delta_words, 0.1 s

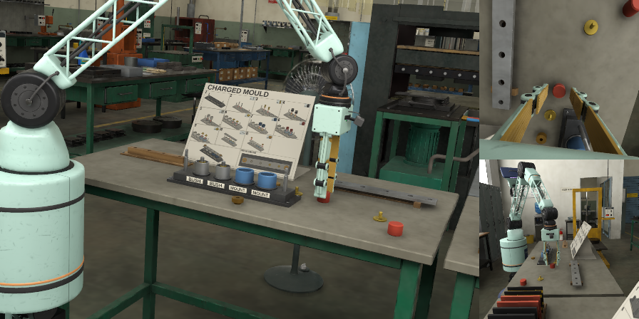R 280 435 1581, 0 100 0, -44 0 -90, 61. Base. Camera 481, 2 23 97, 100 -8 0

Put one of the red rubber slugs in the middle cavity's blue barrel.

R right 0 tipaway 0 close 35 B500500500
